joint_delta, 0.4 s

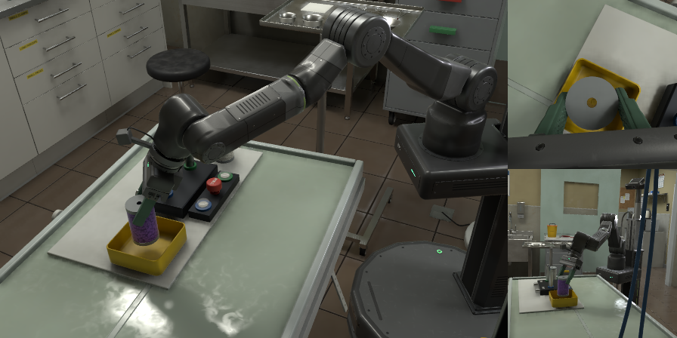R joints -30 67 32 -16 54 31, 834 325 124, 50 4 -86, 10 -100 1, 56. Torso joints 455. Camera 633 1154 783, -3 -82 -57, -100 6 -4

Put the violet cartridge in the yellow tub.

R500518522491462513494
